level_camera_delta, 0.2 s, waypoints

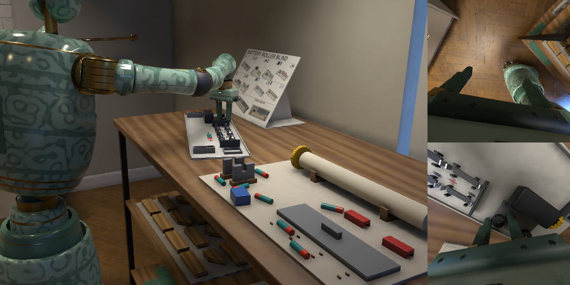R 37 415 1659, 0 100 0, -78 0 63, 34. L -680 314 1806, 0 100 0, 81 0 -59, 110. Base. Camera 442, 0 30 95, 100 1 0

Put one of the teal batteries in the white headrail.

R500494500500500500506 L500500500 B500500500
